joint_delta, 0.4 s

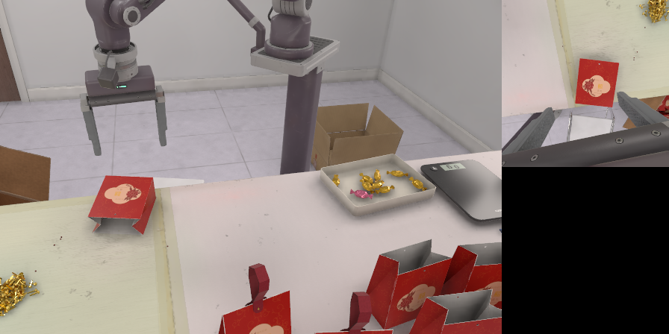R joints -6 60 -20 60 16 65 118, 614 -76 172, -6 -4 -100, 76 -65 -2, 110. Camera 1095 471 581, -72 -42 -55, -52 85 3

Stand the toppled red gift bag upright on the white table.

R539633499287518574710500
